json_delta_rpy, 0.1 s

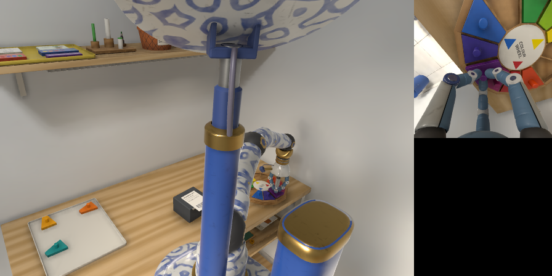R 291 -581 54, 0 1 -100, 50 -87 0, 8, tips 0 -11 146, 11 7 146, -11 7 146. Base. Camera -322 413 856, 67 -59 -44, -64 -77 5

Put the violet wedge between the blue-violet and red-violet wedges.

{"arm": {"grip": 0.00}}
